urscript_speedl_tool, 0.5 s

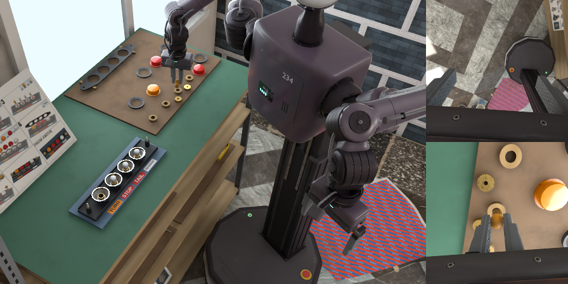R -78 1169 1393, 0 100 0, -99 0 16, 16. L 283 838 533, 0 100 0, -61 0 79, 110. Base. Camera 1247, 4 74 68, 100 -5 0

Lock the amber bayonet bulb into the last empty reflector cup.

speedl(in_tool([0.230, 0.051, -0.062, 0.00, 0.01, -0.24]), a=5) # right
rq_move(236) # right
speedl(in_tool([0.000, -0.001, 0.000, 0.00, 0.00, 0.00]), a=5) # left
rq_move(0) # left
set_base([0.000, 0.000, 0.000])
